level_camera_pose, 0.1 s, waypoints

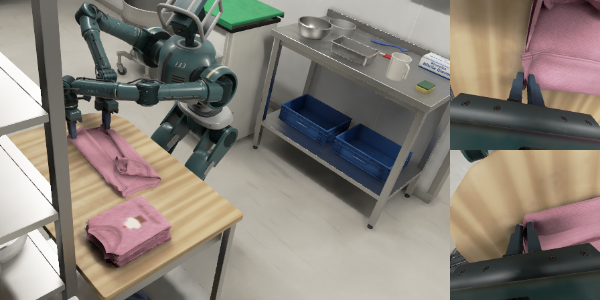R -338 1077 1577, 1 98 -17, 63 -14 -76, 10. L -449 1077 1489, 8 99 -9, 62 -11 -77, 10. Base. Camera 1892, 8 58 81, 99 -14 0
R416769644501598483563486424010 L388769622508599491562489423010 B500500500

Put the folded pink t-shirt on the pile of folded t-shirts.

R416770643501599483563486424007 L388771622509599492563488423007
